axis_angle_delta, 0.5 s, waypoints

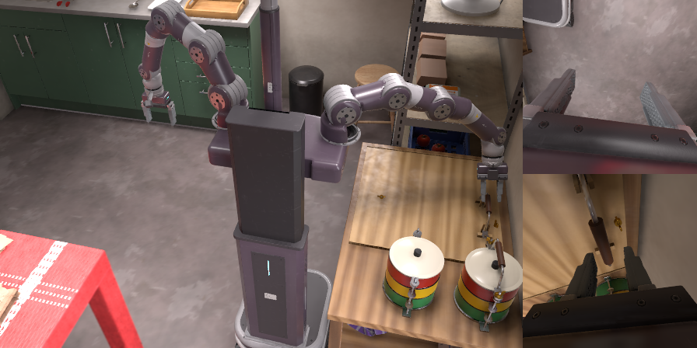R 165 -719 119, -41 -16 -90, 0 -98 18, 40. L 173 528 267, 0 0 -100, 0 100 0, 94. Base. Camera -1248 -347 1396, 71 24 -67, 27 -96 -5

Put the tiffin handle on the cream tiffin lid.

right position: -0.1 0.1 -3.7; rotation: 0.88 0.42 0.23 0.1
left position: 0.0 0.0 0.0
base: 0.0 0.0 0.0
